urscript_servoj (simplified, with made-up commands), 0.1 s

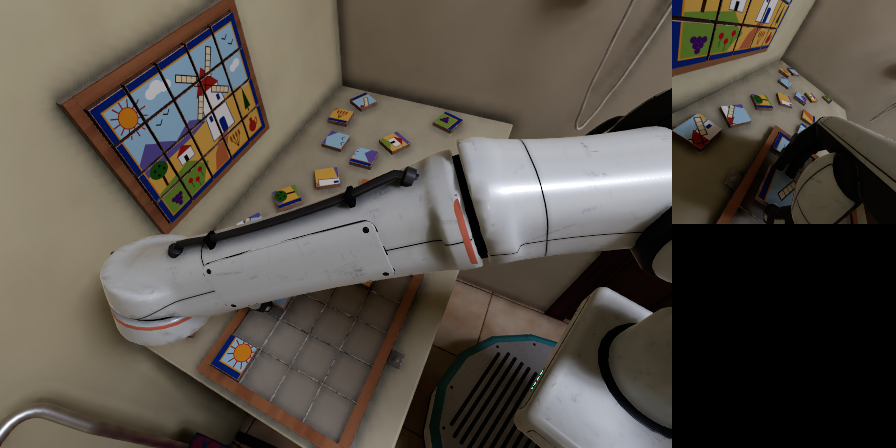R joints -42 36 76 -67 105 91, 593 305 897, 1 -1 -100, 29 -96 1, 49, tips 21 30 176, 34 101 178, 9 101 178, -14 61 79, -31 59 72. Torso joints 421. Base. Camera 291 413 1437, 46 -39 -79, -72 -69 -8
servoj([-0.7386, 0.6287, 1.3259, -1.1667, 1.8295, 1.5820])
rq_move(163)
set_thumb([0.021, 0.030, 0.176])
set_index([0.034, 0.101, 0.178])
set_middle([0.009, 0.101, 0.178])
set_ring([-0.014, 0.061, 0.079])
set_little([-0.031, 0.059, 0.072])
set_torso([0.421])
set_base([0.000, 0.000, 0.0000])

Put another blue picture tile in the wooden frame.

servoj([-0.7454, 0.6593, 1.2833, -1.1567, 1.8555, 1.5798])
rq_move(190)
set_thumb([0.022, 0.049, 0.173])
set_index([0.033, 0.091, 0.176])
set_middle([0.009, 0.091, 0.175])
set_little([-0.030, 0.059, 0.072])
